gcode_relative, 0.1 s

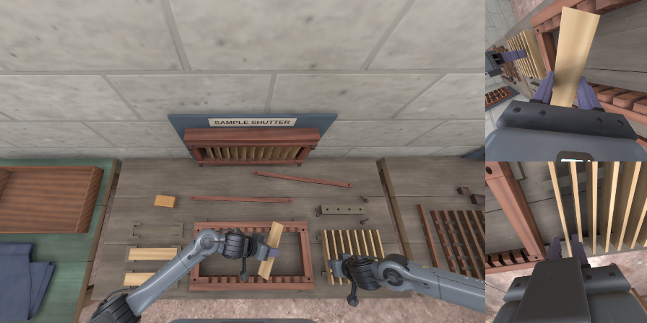R 120 -356 89, 0 0 -100, 0 -100 0, 23. L 176 -104 124, -9 -64 -76, 35 70 -63, 45. Base. Head 0 69. Camera 216 0 942, 36 0 -93, 0 -100 0

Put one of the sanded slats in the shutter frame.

T2 G91 G1 X-2.1 Y-23.6 Z-3.4 A-1.5 B1.5 C3.0 S34.9
